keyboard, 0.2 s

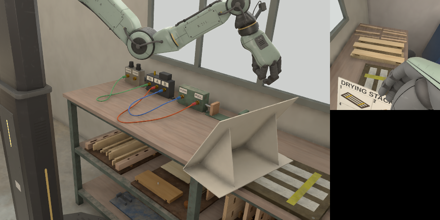R 351 309 1045, 16 86 48, 57 32 -76, 32, tips 19 31 149, 31 82 150, 8 81 150, -13 49 80. Base. Camera 694, 2 40 91, 100 -5 0

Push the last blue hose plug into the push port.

> d16 f13 s37 i1
